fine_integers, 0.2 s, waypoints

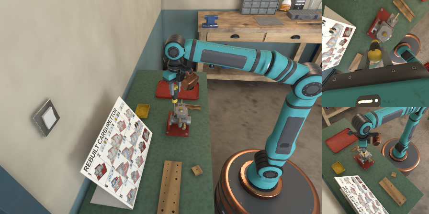R 612 121 286, -1 0 -100, -45 -89 0, 31. Camera 337 846 871, 33 -67 -66, -91 -41 -4
61191,12076,28553,30539,-7238,-72,3093

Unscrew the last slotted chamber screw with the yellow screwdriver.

61101,12066,28937,31271,-3053,37,2164
